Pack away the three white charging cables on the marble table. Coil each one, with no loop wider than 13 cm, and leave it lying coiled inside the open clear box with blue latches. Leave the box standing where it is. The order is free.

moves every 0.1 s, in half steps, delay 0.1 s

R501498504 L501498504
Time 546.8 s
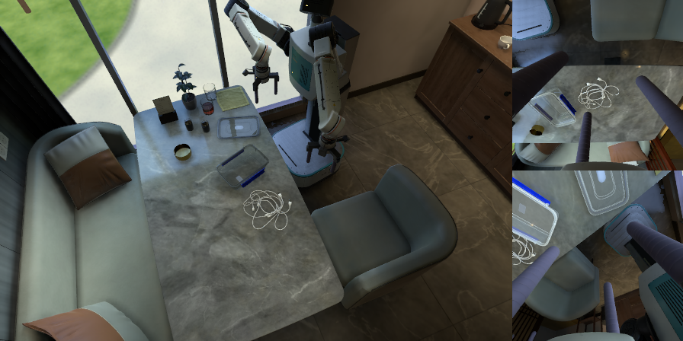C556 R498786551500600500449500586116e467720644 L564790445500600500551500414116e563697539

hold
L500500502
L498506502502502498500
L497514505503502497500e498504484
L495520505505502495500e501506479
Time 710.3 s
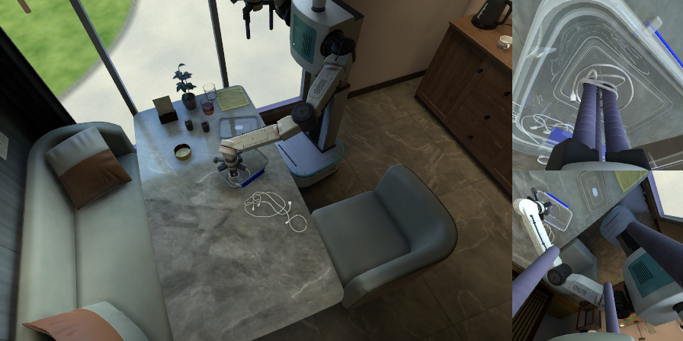C556 R493700560500600500449500586116e479658655 L455862474500600500496500600013e546762488

L502484502500482500500
L502486502500486500500
L500486502500492500500
L500490502500496500500
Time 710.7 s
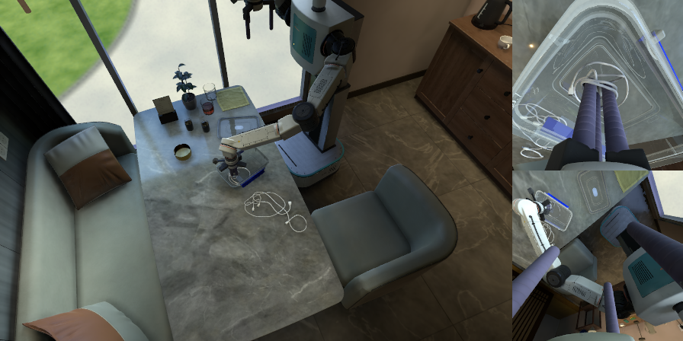C556 R493700560500600500449500586116e479658655 L455859474500600500482500598013e547760487

hold
hold
L503500503500494500505
L501502504500488500504
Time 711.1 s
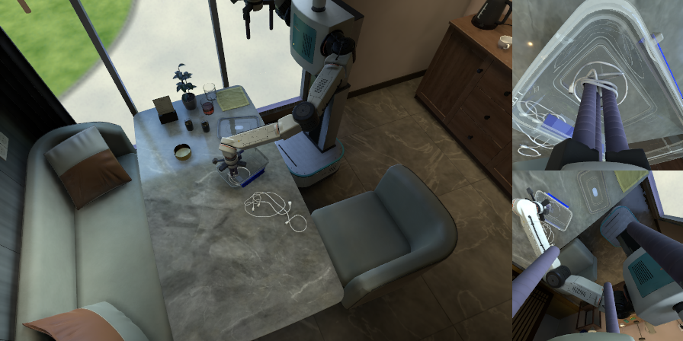C556 R493700560500600500449500586116e479658655 L455858474500600500480500598013e547759487

L500502502500486500500
L500500502500488500500
L502500502500490500500
L503500503500490500500
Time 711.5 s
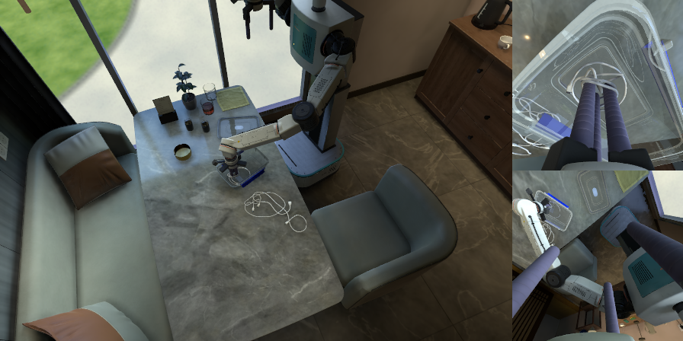C556 R493700560500600500449500586116e479658655 L455859474500600500471500596016e546759487

hold
hold
hold
hold
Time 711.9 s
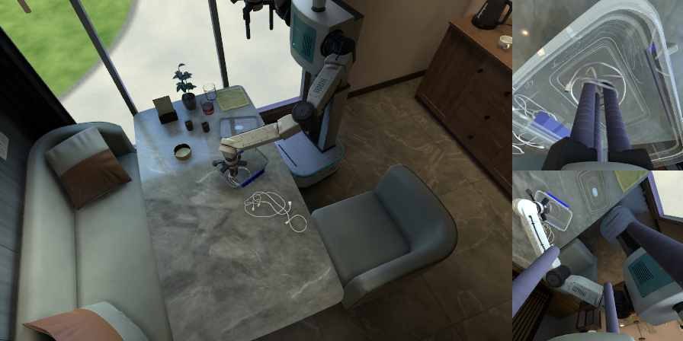C556 R493700560500600500449500586116e479658655 L455860474500600500467500594016e546759487

hold
hold
hold
hold
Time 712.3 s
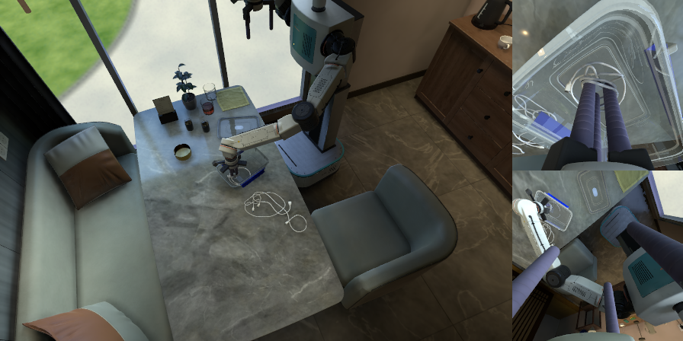C556 R493700560500600500449500586116e479658655 L455860474500600500467500594016e546759487

hold
L500498502498504500506
L500500502498510500500
L500500502500528500500e496514509
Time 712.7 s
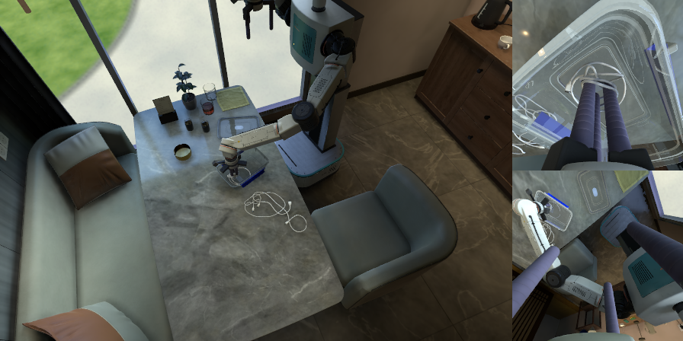C556 R493700560500600500449500586116e479658655 L455860474500600500468500595017e546759487

L502500502500548500500
L502502502500560500500
L501502504500564500491e494514510
L501500506500546500500e498526511
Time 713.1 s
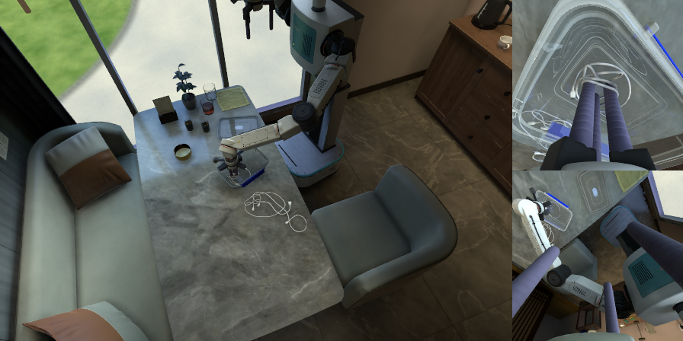C556 R493700560500600500449500586116e479658655 L455860474500600500500500600018e547761487

L501498504500524500500e503536514
L498498502498512500496e504546520
L500498502e503554524
L502498502500502500500e504550526
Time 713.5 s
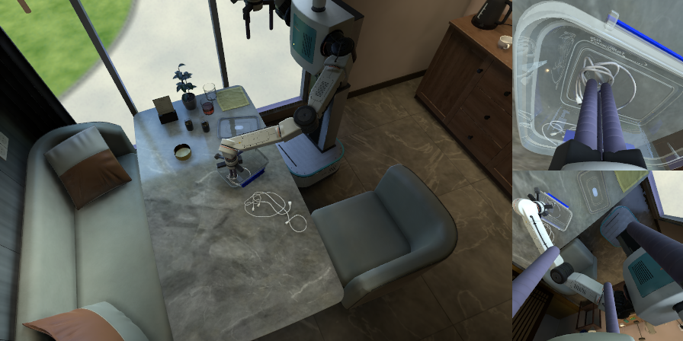C556 R493700560500600500449500586116e479658655 L455861474500600500524500597009e548768489

L504498501e501536520
L504496501e497520515
L500490502
L500486502498496500500
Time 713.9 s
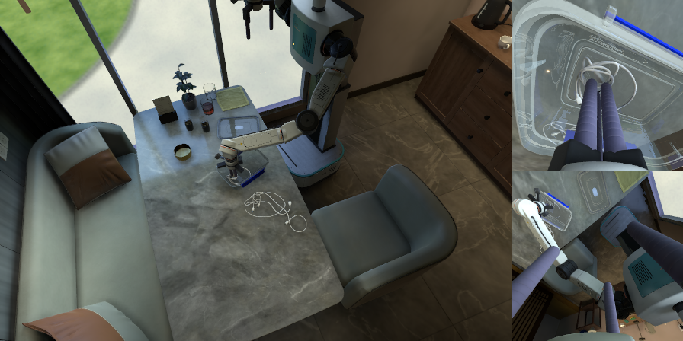C556 R493700560500600500449500586116e479658655 L455861474500600501525499597010e550776493

L500482502498488500500
L500476502500484500500
L500472502500482500500
L502470502500482500500
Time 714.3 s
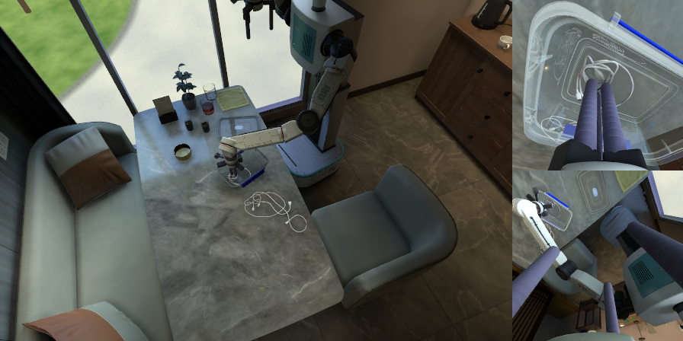C556 R493700560500600500449500586116e479658655 L455857474500600500518500598010e551775492

L503470503500482500500
L500470502500484500500e496496499
L500472502500488500500e494498501
L501480504500492500500
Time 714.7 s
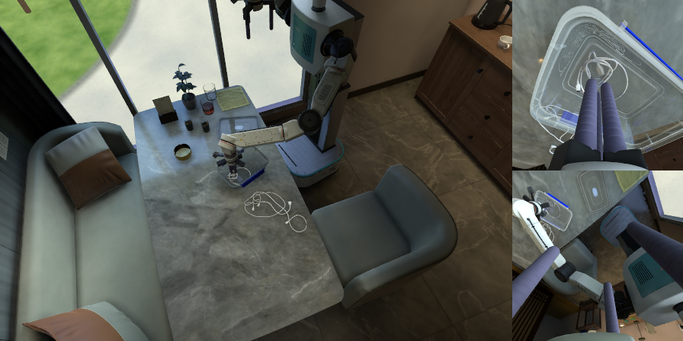C556 R493700560500600500449500586116e479658655 L455851474500600500504500600010e552773490

hold
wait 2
L500496502
hold
L502496502500498500505
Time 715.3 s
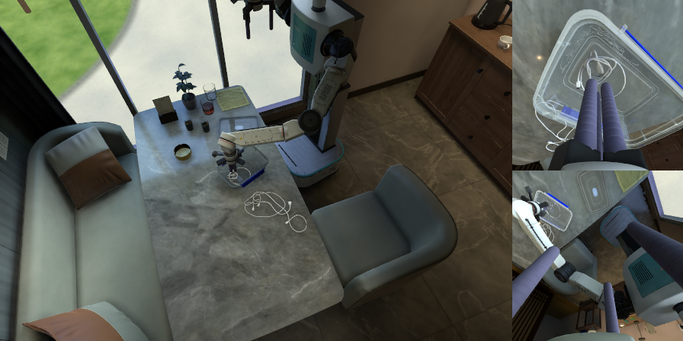C556 R492700560500600500449500586116e479658655 L455849474500600500501500600010e552772489

L503498503500482500500
L500498502500462500500
L500498502500442500500e489504507
L501500504500426500500
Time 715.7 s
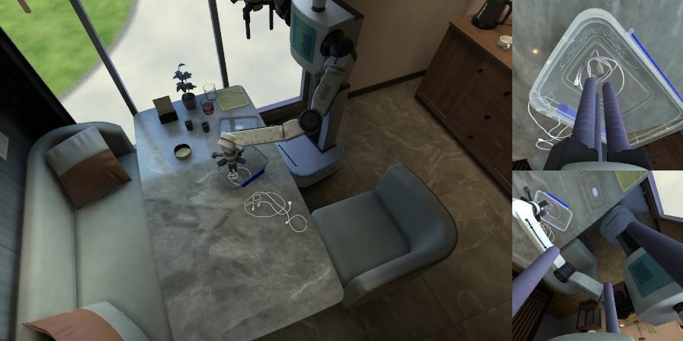C556 R493700560500600500449500586116e479658655 L455849474500600500486500599015e552772489

L501502504500420500504
L500498502500420500500e491498504
L501500504500420500504
L501500504500422500500e491502506
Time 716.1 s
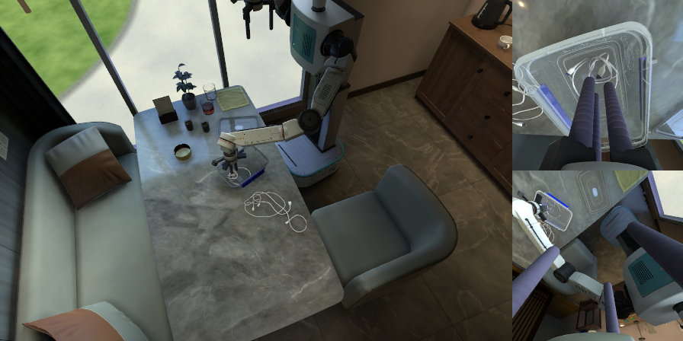C556 R492700560500600500449500586116e479658655 L455850474500600500433500575019e552772489

L500500502500422500500
L501502504500420500504e491502506
L500498502500420500500
L501500504500420500504e489500505
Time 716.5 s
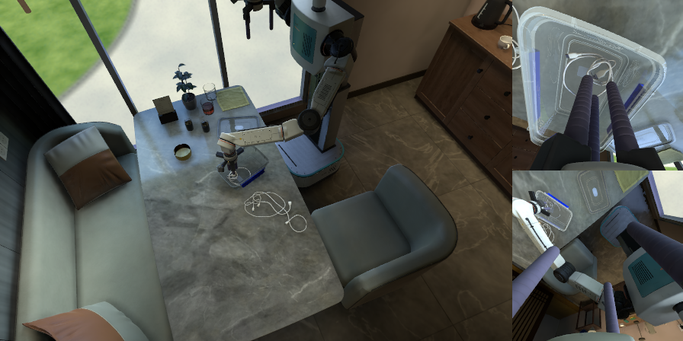C556 R493700560500600500449500586116e479658655 L455850474500600500403500523027e552772489

L500498502500420500500
L501500504500422500500e493502506
L500498502500422500504
L501500504500420500500e491502506
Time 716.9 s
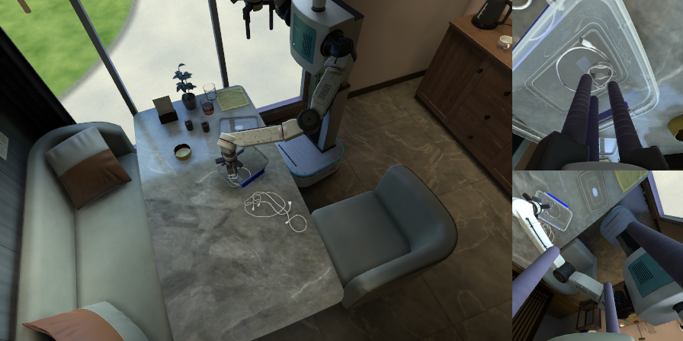C556 R492700560500600500449500586116e479658655 L455851474500600500407500463031e551771489

L500498502500420500500
L501500504500420500504e491500506
L500500502500420500500
L501500504500422500504e491500504
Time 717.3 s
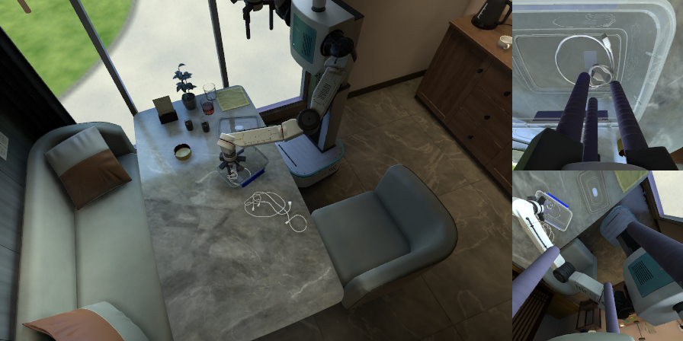C556 R493700560500600500449500586116e479658655 L455851475500600500445500416039e551771489

L500498502500420500500
L501500504500420500500e491502506
L500498502500420500504
L501500504500422500500e491502506
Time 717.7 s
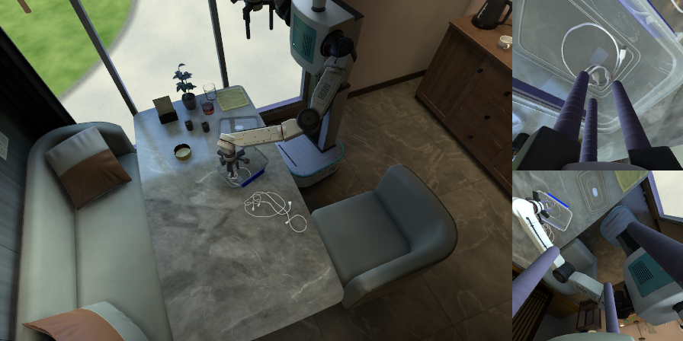C556 R493700560500600500449500586116e479658655 L454852475500600500503500400043e551771489

L500500502500422500504
L501502504500420500500e491500506
L500498502500420500500
L501500504500422500504e493500506
